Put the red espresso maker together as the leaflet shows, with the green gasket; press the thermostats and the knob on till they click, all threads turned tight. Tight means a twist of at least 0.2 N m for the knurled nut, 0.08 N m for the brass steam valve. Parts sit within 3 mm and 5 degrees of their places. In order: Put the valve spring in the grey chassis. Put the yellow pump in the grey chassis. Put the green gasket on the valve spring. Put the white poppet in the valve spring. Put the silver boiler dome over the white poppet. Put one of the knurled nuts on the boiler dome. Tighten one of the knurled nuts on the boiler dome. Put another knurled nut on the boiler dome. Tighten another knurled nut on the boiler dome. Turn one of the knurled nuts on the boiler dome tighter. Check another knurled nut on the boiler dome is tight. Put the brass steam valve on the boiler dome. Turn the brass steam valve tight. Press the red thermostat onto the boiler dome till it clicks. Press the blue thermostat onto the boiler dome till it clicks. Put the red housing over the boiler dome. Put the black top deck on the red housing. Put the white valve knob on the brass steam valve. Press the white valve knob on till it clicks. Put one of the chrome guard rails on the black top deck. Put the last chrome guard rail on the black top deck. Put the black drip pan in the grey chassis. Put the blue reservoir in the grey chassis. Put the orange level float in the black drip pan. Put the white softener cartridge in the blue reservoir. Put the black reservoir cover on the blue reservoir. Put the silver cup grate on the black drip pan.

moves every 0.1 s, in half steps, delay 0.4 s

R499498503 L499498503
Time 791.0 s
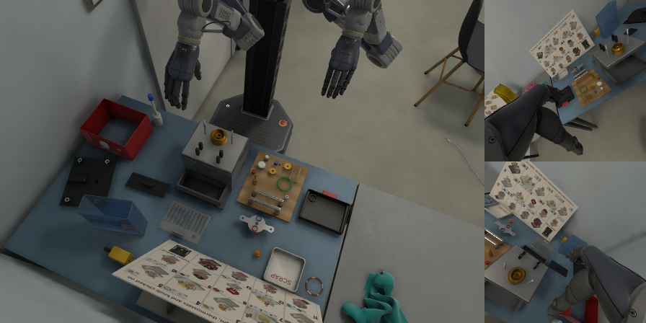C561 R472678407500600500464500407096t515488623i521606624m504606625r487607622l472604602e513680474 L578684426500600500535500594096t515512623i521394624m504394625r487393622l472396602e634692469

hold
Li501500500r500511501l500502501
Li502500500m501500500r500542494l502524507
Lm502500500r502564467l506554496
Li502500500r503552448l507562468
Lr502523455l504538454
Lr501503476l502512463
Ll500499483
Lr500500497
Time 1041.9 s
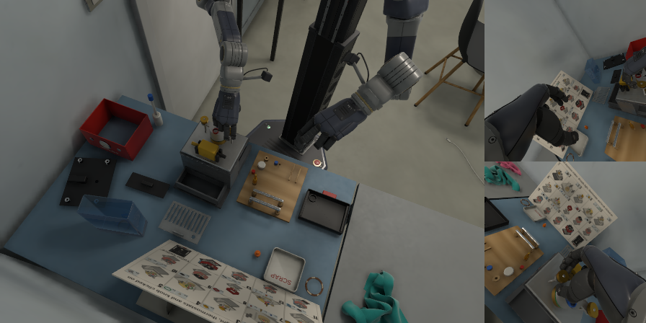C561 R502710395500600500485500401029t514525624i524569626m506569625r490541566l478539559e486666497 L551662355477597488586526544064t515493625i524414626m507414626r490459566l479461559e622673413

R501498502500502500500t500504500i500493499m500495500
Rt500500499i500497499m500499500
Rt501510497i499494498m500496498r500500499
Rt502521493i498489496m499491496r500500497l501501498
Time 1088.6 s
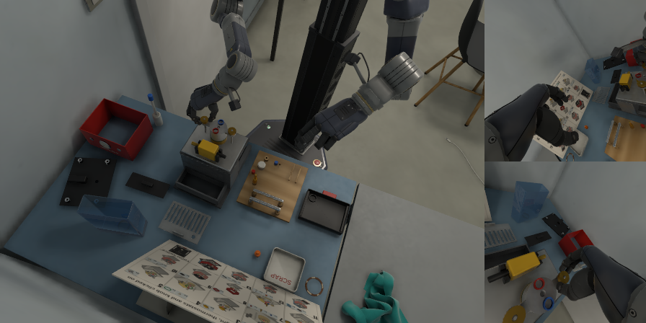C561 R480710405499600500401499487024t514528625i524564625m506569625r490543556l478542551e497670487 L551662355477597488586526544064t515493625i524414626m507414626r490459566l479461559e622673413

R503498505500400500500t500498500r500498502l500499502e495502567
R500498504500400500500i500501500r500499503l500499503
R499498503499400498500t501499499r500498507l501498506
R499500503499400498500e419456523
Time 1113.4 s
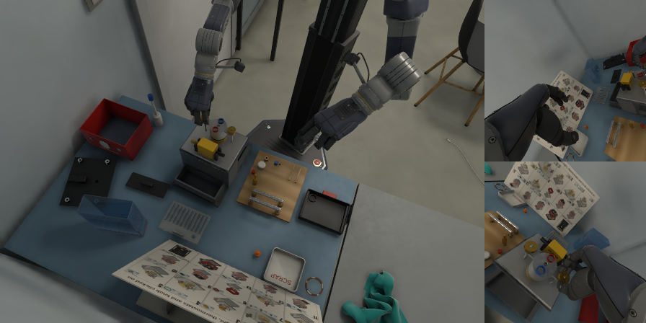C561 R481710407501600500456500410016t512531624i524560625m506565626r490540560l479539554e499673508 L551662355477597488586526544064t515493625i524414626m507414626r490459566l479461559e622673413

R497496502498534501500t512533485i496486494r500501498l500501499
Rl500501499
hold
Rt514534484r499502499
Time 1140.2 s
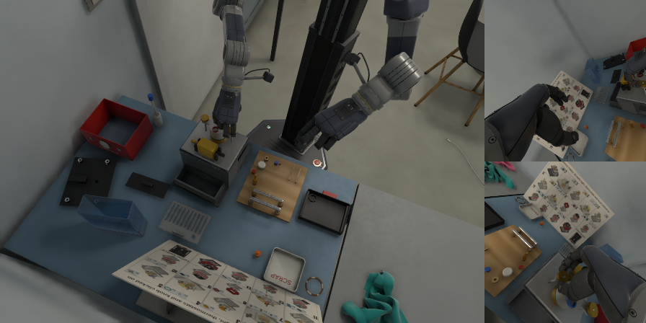C561 R502710396500600500479500402018t514530624i524562625m506563625r490540562l479540556e498672499 L551662355477597488586526544064t515493625i524414626m507414626r490459566l479461559e622673413

Rr500501498l500501498
R499498503500504500500
R499498503500518500500e502502496
R499498503498534501500m500484492r499501499l500501499
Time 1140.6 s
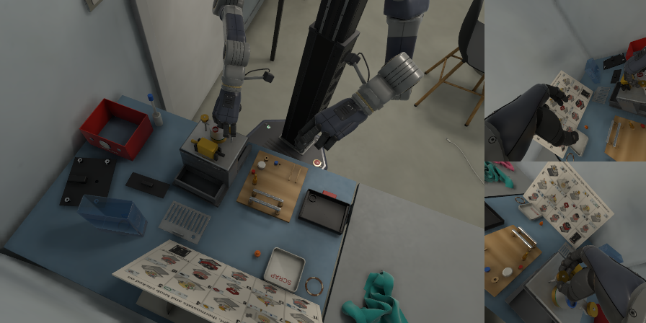C561 R502710396500600500478500402017t515531624i525562625m506562625r490540559l479541553e498672499 L551662355477597488586526544064t515493625i524414626m507414626r490459566l479461559e622673413

R499498503498540501500
R501498502500540500500
R501498502500540500500t508532486i496483493m498485493r500501499
R501498502500542500500
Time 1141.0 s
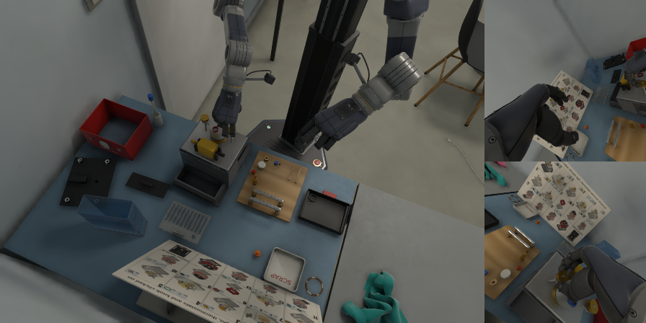C561 R502710396499600500462500408016t513531623i525562625m506561625r490541557l478542551e499673498 L551662355477597488586526544064t515493625i524414626m507414626r490459566l479461559e622673413

R501498502500542500500
R499498503500538500500t511532486r500501499
R501496502500524500500
Rt513532485i495483493
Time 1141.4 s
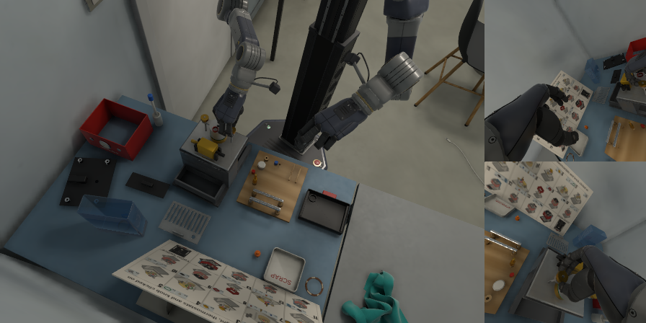C561 R502710396500600500438500421016t511531623i525561625m505562625r490542556l478542551e502673493 L551662355477597488586526544064t515493625i524414626m507414626r490459566l479461559e622673413

hold
Rt515532485
Rt512525490i497487495m501489495
R501498502500500500500t504509498i499495499m501496499
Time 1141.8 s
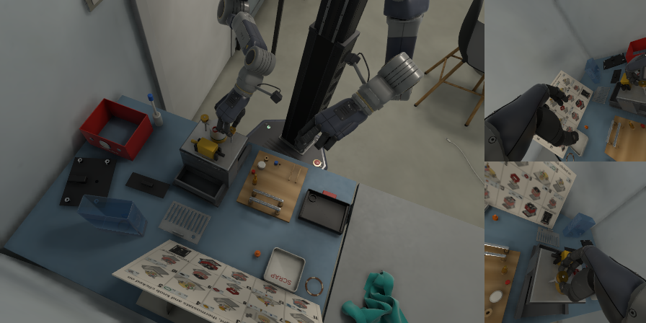C561 R502710396500600500425500434014t509532623i525561625m504560624r490543556l478542551e502673489 L551662355477597488586526544064t515493625i524414626m507414626r490459566l479461559e622673413

R503498501t500499500i500501500m500501500
Rt500498500i500502500m499502500
R503498501500498500500t501497500i500504500m499503500
Rt501497500i500504500m500504500e492496498
Rt504496501i499505500m501505500r500498504l501498503
R499500503500494500500t505497501m502504500r500499504l500499502
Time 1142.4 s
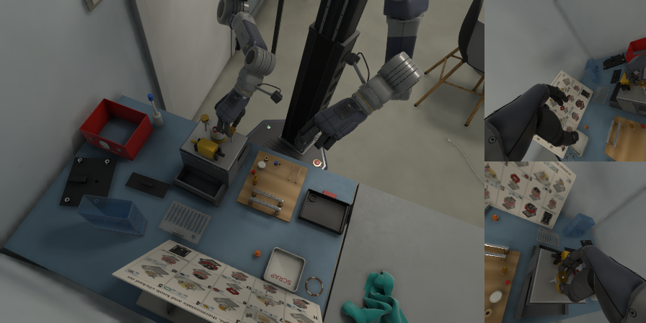C561 R502710396499600500425500433019t508529623i526563625m504563625r490543556l478542551e502672489 L551662355477597488586526544064t515493625i524414626m507414626r490459566l479461559e622673413

R500500504500482500500i499502500r500498507l501498505
R500500504500460500500t503499500l500499503
R500500504500438500500i499500500m501500500r500500504
R498498505500428500500t501500500r500500502l500500502e482500538
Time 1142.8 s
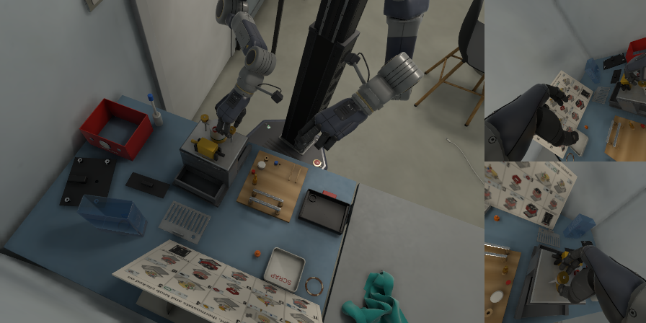C561 R502710396499600500427500431028t512525624i525568625m505568625r490541559l479541553e501672489 L551662355477597488586526544064t515493625i524414626m507414626r490459566l479461559e622673413

R500498504499432498500r500500502
R498498504499458498500r500500502
R499500503500486500500r500500502l500500502
hold
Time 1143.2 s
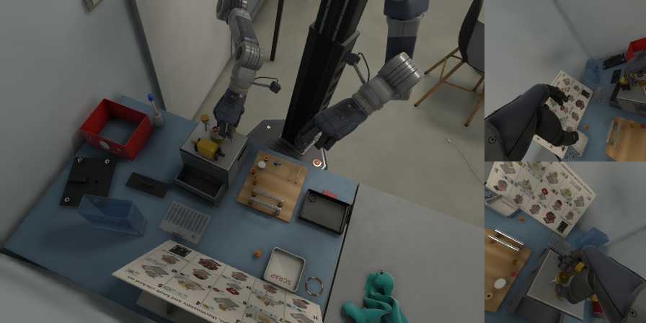C561 R502710396499600500468500405029t514525624i524569625m506569625r490541564l478540557e499673497 L551662355477596488586526544064t515493625i524414626m507414626r490459566l479461559e622673413

R502498503500500500500
hold
hold
R501500502
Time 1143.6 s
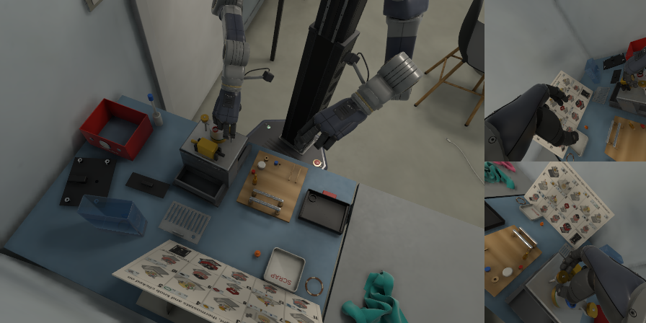C561 R502710396500600500480500402029t514525624i524569625m506569625r490541566l478540559e497672498 L551662355477597488586526544064t515493625i524414626m507414626r490459566l479461559e622673413

hold
Rt501503500i500497500m500496500
Rt501504500i500496500m500495500
Rm500495500
Rt500503500i500496500m500495500
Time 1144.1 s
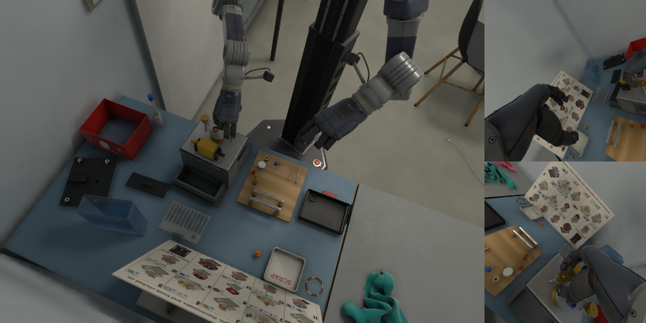C561 R502710396500600500480500402029t514525624i524569625m506569625r490541566l478540559e497672498 L551662355477597488586526544064t515493625i524414626m507414626r490459566l479461559e622673413

Rt500499500i500496500m500500499
Ri500496500m500501499
R500500504500502500500t500507498i499498499m500495498r500500499
Rt502522494i498491497m499488496r500500497l501500498
Rt502523492i498490496m499487495
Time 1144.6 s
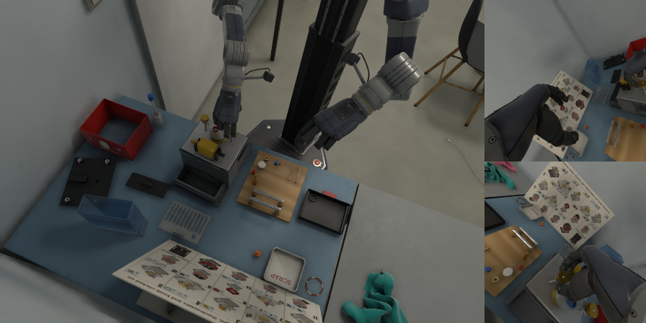C561 R502710396500600500480500402022t515528624i524564625m506565626r490541566l478540559e497672498 L551662355477597488586526544064t515493625i524414626m507414626r490459566l479461559e622673413

R498498504t502523492i498489496m499486495r500500497l501501497
Rt502524491i498488496m500485494r500500497
Rt502526490i498487495r500500497l500500498
R498498504500502500500t503529488i498485495m499483492r500500497l500500498
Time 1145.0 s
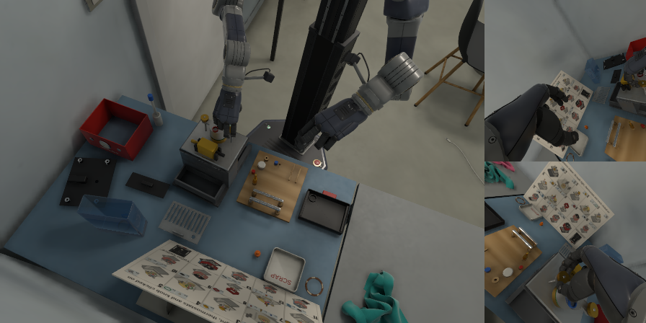C561 R502710396500600500479500402018t515531624i523563625m506564625r490541564l479540557e497672499 L551662355477597488586526544064t515493625i524414626m507414626r490459566l479461559e622673413

Rt504533485i498484494m499481491r500500497l500500498
Rt504534484i498483494l500501498
Rt503534484m499480490r500501497l500501498
Rt501531486i497485494m498482491l500501498
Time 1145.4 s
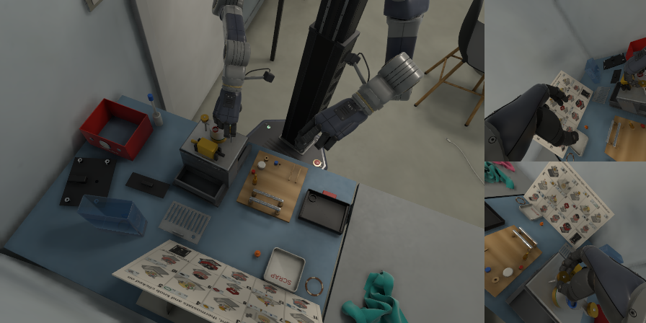C561 R502710396500600500478500402018t515531624i523562625m506564625r490541561l479540555e497672499 L551662355477597488586526544064t515493625i524414626m507414626r490459566l479461559e622673413

R499498503500502500500t500527489i497488496m498484493l500501498
R498498504500516500500t501530487i497486495m499482492r499501499
R498498504500532500500t502534484i497484493m499480490
R497498502498538501500r500501499
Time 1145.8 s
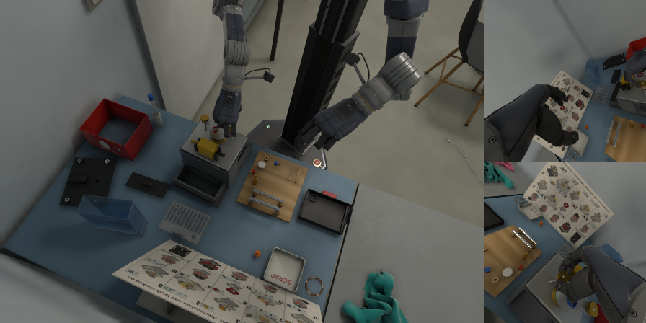C561 R502710396500600500478500402016t517531623i525561625m506564625r490541557l478541552e498672499 L551662355477597488586526544064t515493625i524414626m507414626r490459566l479461559e622673413

R497498502498538501500i497485494r500501499
R495498503500530500500t506534485
R498500504500496500500
Rt509534484i497487495m497477489
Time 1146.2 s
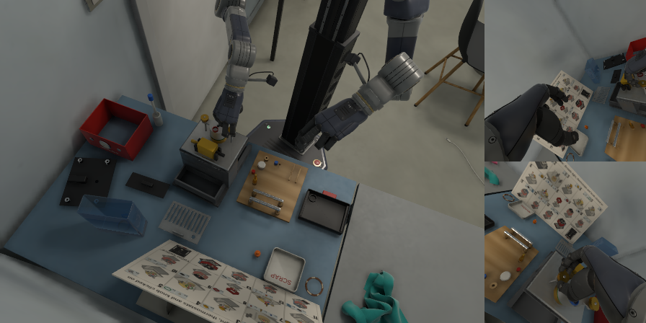C561 R503710396500600500457500410016t512531623i524560624m508565625r490542556l478542551e500673497 L552662355477596488586526544064t515493625i524414626m507414626r490459566l479461559e622673413

R498498504
hold
Rt509534484
hold
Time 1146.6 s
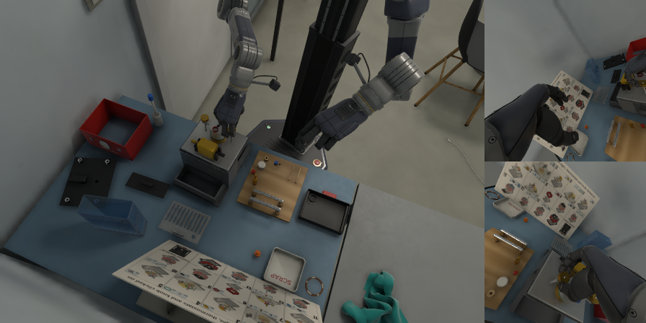C561 R503710396500600500456500410016t512531623i525560624m508565625r490543556l478542551e501674497 L551662355477597488586526544064t515493625i524414626m507414626r490459566l479461559e622673413

Rt505520493i498493498m498487495
R496498505t500502500i500499500m500499500
Rt499499500i500501500m500501500
R496500505t499498500i500502500m501502500
Rt500497499i500503499m500503499
Rt500495500i499505500m500504500r500499502l500499501
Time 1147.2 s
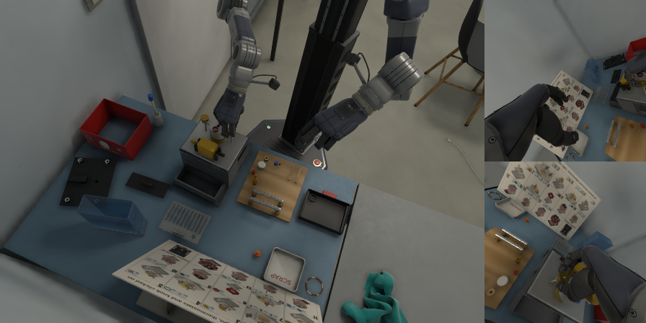C561 R503710396500600500456500410018t513530624i525561625m507565626r490543556l478542551e501674497 L551662355477597488586526544064t515493625i524414626m507414626r490459566l479461559e622673413

R499498503500518500500t501495500i499506500m499502500r500499504l501498503
R501498502500550500500t502498501i498505501l501498506
R503498501500558500500i499502501m499499500r500499506l500499504
R503498501500532500500
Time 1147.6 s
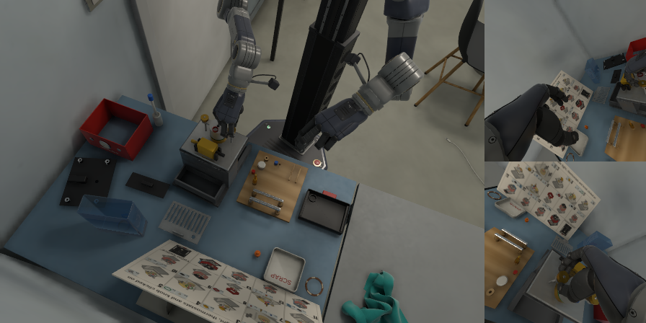C561 R502710396500600500456500410024t512527623i526564624m508568625r490543556l478542551e501674497 L551662355477597488586526544064t515493625i524414626m507414626r490459566l479461559e622673413

R501500502500508500500r500499505l500500502
Rr500500502
R499498503500500500500r500500502
Rl500500502
